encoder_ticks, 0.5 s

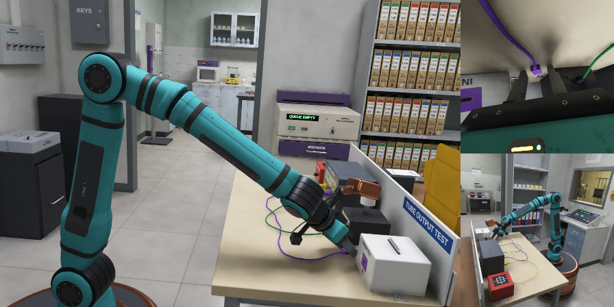R joints 8 6 116 53 28 -73, 795 -17 17, 64 29 -71, -41 91 0, 38. Camera 512 -887 484, -5 97 -26, 100 6 5
2138,2111,3369,2649,2368,1218,38

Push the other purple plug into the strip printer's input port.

2138,2112,3367,2646,2370,1221,0
